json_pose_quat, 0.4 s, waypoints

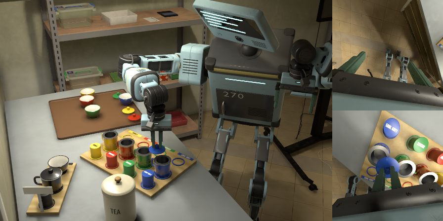R 551 -265 897, -1 0 -100, 33 -95 0, 14. L 392 203 1057, 0 0 -100, 0 -100 0, 110. Base. Camera 1640 151 1654, -84 -29 -46, -33 94 0
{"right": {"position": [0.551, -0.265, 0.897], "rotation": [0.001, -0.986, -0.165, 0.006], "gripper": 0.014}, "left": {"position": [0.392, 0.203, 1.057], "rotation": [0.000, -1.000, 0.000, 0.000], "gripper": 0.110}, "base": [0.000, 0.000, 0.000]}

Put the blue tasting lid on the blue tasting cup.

{"right": {"position": [0.572, -0.236, 0.888], "rotation": [0.002, -0.986, -0.166, 0.004], "gripper": 0.008}, "left": {"position": [0.392, 0.203, 1.058]}}
